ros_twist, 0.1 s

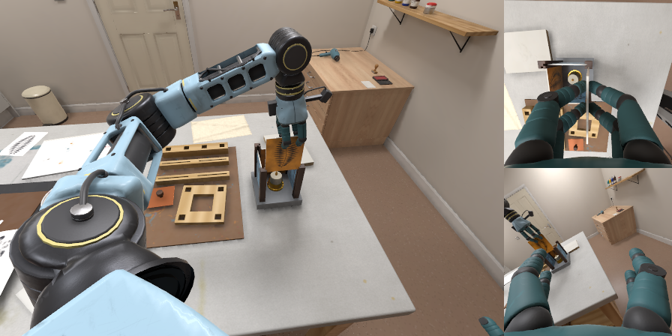R 425 -168 246, 72 68 -16, 57 -70 -43, 112, tips 19 -66 131, 19 66 131, -19 66 131, -19 -66 131. L 510 314 256, 12 -7 -99, -62 -79 -2, 0, tips 18 6 130, 19 -7 130, -19 -7 131, -19 6 130. Base. Head 45 45. Camera 111 58 621, 50 50 -70, 70 -71 0

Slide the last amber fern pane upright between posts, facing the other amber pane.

right_twist: {linear: {x: 0.000, y: 0.000, z: 0.000}, angular: {x: 0.00, y: 0.00, z: 0.00}}
right_gripper: {position: 0.112}
right_thumb: {thumb_x: 0.000, thumb_y: 0.000, thumb_z: 0.000}
right_index: {index_x: 0.000, index_y: 0.000, index_z: 0.000}
right_middle: {middle_x: 0.000, middle_y: 0.000, middle_z: 0.000}
right_ring: {ring_x: 0.000, ring_y: 0.000, ring_z: 0.000}
left_twist: {linear: {x: -0.006, y: 0.006, z: -0.041}, angular: {x: 0.00, y: 0.00, z: 0.00}}
left_gripper: {position: 0.000}
left_thumb: {thumb_x: 0.000, thumb_y: 0.000, thumb_z: 0.000}
left_index: {index_x: 0.000, index_y: 0.000, index_z: 0.000}
left_middle: {middle_x: 0.000, middle_y: 0.000, middle_z: 0.000}
left_ring: {ring_x: 0.000, ring_y: 0.000, ring_z: 0.000}
cmd_vel: {linear: {x: 0.000, y: 0.000}, angular: {z: 0.00}}
head: {pan: 0.00, tilt: 0.00}
